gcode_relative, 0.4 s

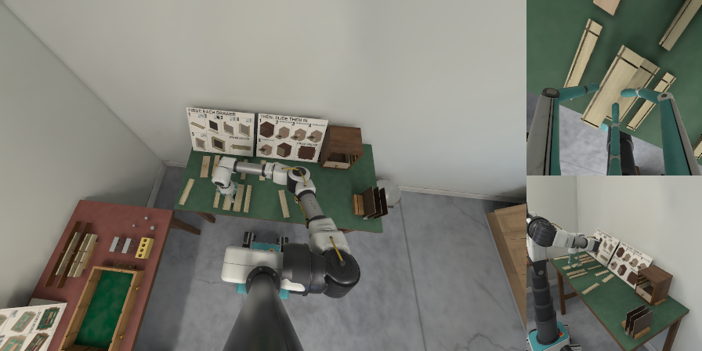R 366 252 50, 0 -1 -100, -1 -100 1, 39, tips 0 -39 199, 15 12 196, -16 12 197. Base. Camera 37 28 1180, 39 4 -92, 12 -99 1

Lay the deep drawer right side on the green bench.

G91 G1 X-0.2 Y-7.0 Z2.2 A0.5 B0.1 C0.0 S23.7
M100 (base) -1.7 -98.0 0.4
